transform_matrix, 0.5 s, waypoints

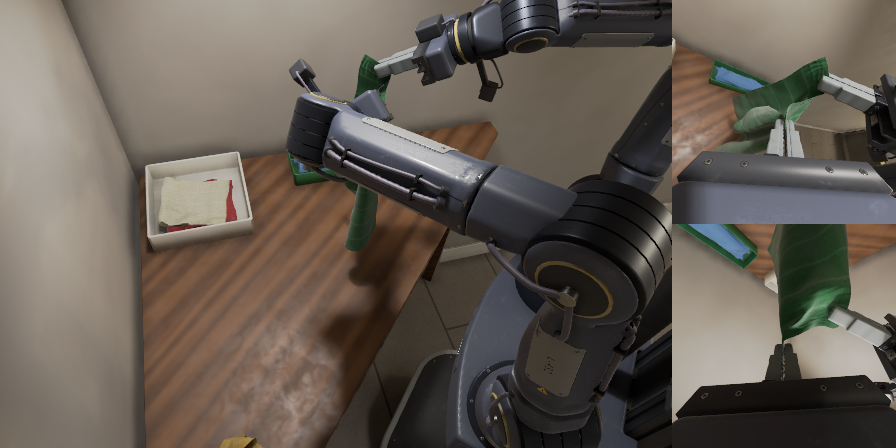R 476 -112 446, 82 14 -56, -16 99 0, 2. L 463 -31 397, 10 -82 -57, -63 -49 60, 3. Base. Camera 225 520 889, 28 -55 -78, -87 -50 4
right matrix: -0.549 -0.164 0.820 0.476 -0.087 0.986 0.139 -0.112 -0.832 0.005 -0.555 0.446; gripper: 0.002
left matrix: 0.772 -0.627 0.098 0.463 -0.296 -0.492 -0.819 -0.031 0.562 0.603 -0.566 0.397; gripper: 0.003
base: 0.000 0.000 0.000

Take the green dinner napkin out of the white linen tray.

right matrix: -0.554 -0.159 0.817 0.476 -0.085 0.987 0.134 -0.115 -0.828 0.005 -0.560 0.447; gripper: 0.004
left matrix: 0.776 -0.623 0.101 0.463 -0.296 -0.500 -0.814 -0.029 0.557 0.602 -0.572 0.397; gripper: 0.049
